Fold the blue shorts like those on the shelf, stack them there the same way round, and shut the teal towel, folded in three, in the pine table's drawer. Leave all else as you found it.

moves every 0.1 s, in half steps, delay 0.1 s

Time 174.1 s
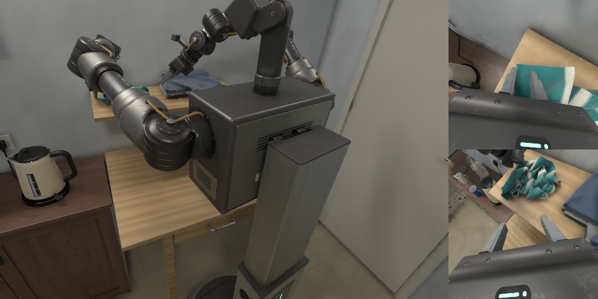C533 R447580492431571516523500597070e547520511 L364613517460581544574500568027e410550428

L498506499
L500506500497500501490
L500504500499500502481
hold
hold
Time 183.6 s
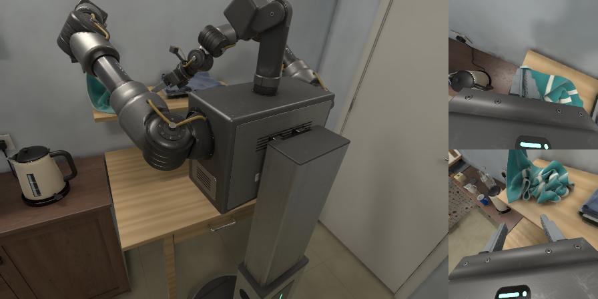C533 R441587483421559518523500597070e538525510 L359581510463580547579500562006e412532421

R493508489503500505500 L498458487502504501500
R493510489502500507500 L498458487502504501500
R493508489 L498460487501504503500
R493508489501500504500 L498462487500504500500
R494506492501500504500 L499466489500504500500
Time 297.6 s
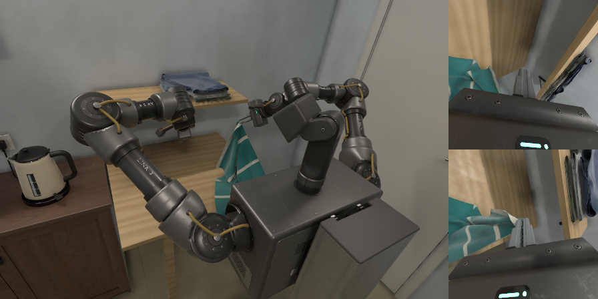C533 R528625502436562544469426560003e633578482 L467625470489565575469426560000e431570377

L505516504496504492540
L506526506494506486540
L510534507491508482539
L512540510490510478500
L515544511489512476500
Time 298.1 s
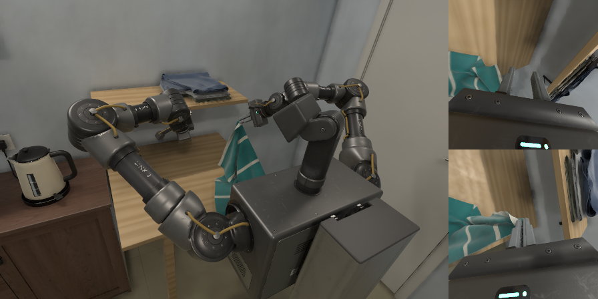C533 R528625502436562544469426560003e633578482 L469631472500570572465433565045e428576378

L515548511489512476500
L517548512489514476500
L519548514489512476500
L519546514489512476500
L521544515489512476500e490540514
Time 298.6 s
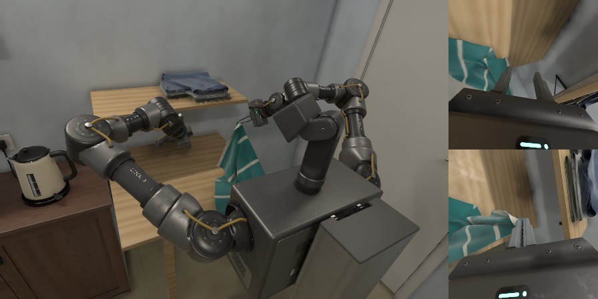C533 R528625502436562544469426560003e633578482 L473643475522574564459447575045e423588380

L521544513489512476500
L523546513489512474500
L523546513489512474500
L522544515489512474500
L522544515489512476500
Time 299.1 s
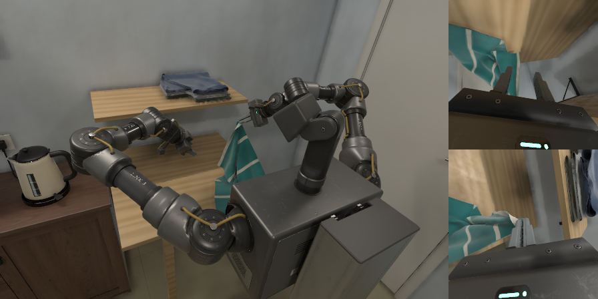C533 R528625502436562544469426560003e633578482 L478653479543572554458463583045e421599384

L522544515488512477500
L522544515488512477500
L524544516490508478500
L526546517489504480500
L528544517491502482500
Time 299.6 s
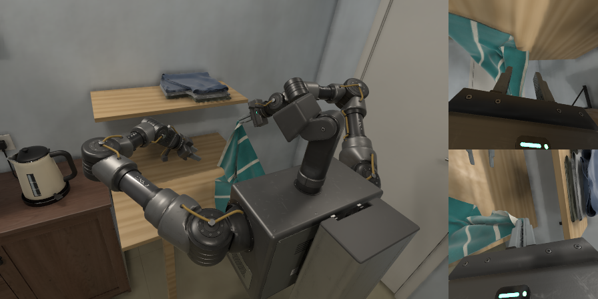C533 R528625502436562544469426560003e633578482 L483664483560567544459478589045e423610391

L530542518493502483500
L530540518493500483500
L530540518493500483500e515538526
L530542518491500482500
L531542520493502483500
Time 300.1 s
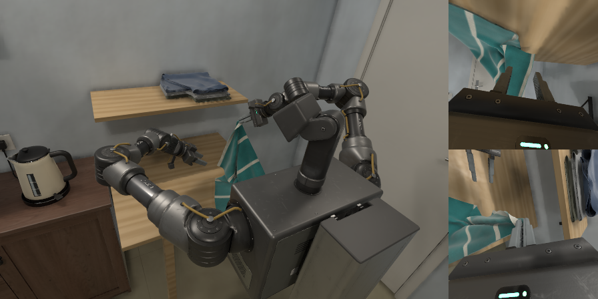C533 R528625502436562544469426560003e633578482 L490674487570560539458490590045e427620398

L532538518493502483500
L528532517494502486500
L523526513495500488500
L516520509497500491500
L509512505
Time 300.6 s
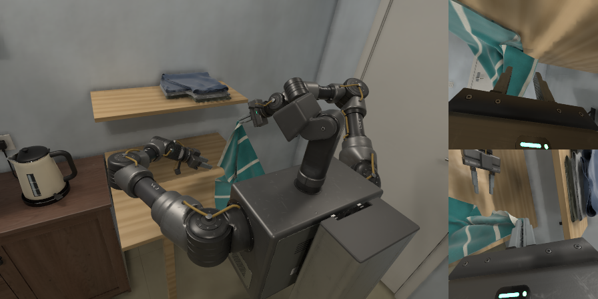C533 R528625502436562544469426560003e633578482 L497682491577553536458499591045e432629403

hold
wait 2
L500500500500500500495
L502500507
L504500514500502500500
L505502525500504500500
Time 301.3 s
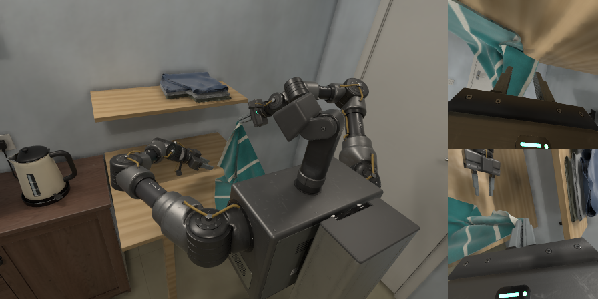C533 R528625502436562544469426560003e633578482 L497682492577553535458500591040e433629405

L505504531501506498500
L507506538501506498500
L508508540501506498500
L513508540501506498500
L515508534501506498500
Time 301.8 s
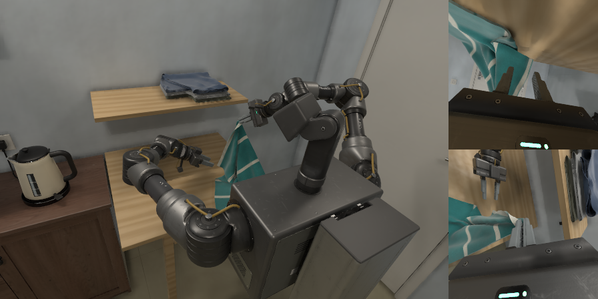C533 R528625502436562544469426560003e633578482 L498684500580552532463500593040e443630414

L518510529501506498500
L520510525501506498503
L521512519
L522510515502504501500
L524512512502502501495
